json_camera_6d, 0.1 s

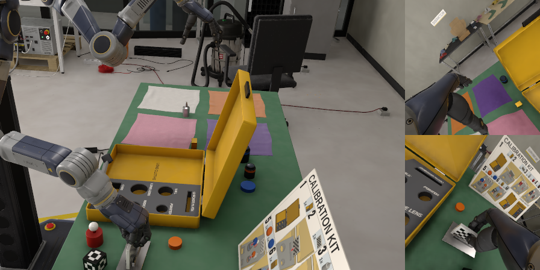R -169 255 963, -6 86 50, 99 12 -9, 3, tips 15 38 124, 24 56 125, 6 56 125, -9 40 59, -21 40 54. L -7 -309 1316, -6 86 50, -100 -7 1, 96, tips 15 12 123, 21 -106 124, 4 -106 125, -13 -107 122, -28 -104 102. Base. Camera 771, 6 -86 -50
{"right": {"position": [-0.169, 0.255, 0.963], "rotation": [0.138, -0.490, 0.860, 0.989, 0.119, -0.091], "gripper": 0.003, "thumb": [0.015, 0.038, 0.124], "index": [0.024, 0.056, 0.125], "middle": [0.006, 0.056, 0.125], "ring": [-0.009, 0.040, 0.059], "little": [-0.021, 0.040, 0.054]}, "left": {"position": [-0.007, -0.309, 1.316], "rotation": [-0.047, 0.500, -0.865, -0.997, -0.074, 0.012], "gripper": 0.096, "thumb": [0.015, 0.012, 0.123], "index": [0.021, -0.106, 0.124], "middle": [0.004, -0.106, 0.125], "ring": [-0.013, -0.107, 0.122], "little": [-0.028, -0.104, 0.102]}, "base": [0.000, 0.000, 0.000]}

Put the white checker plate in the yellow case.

{"right": {"position": [-0.169, 0.253, 0.962], "rotation": [0.138, -0.490, 0.861, 0.989, 0.119, -0.091], "gripper": 0.000, "thumb": [0.017, 0.057, 0.116], "index": [0.022, 0.046, 0.122], "middle": [0.005, 0.048, 0.120], "ring": [-0.010, 0.041, 0.057], "little": [-0.021, 0.040, 0.053]}, "left": {"position": [-0.007, -0.309, 1.316], "rotation": [-0.048, 0.500, -0.865, -0.997, -0.073, 0.013], "gripper": 0.096, "thumb": [0.015, 0.012, 0.123], "index": [0.021, -0.106, 0.124], "middle": [0.004, -0.106, 0.125], "ring": [-0.013, -0.107, 0.122], "little": [-0.028, -0.104, 0.102]}, "base": [0.000, 0.000, 0.000]}
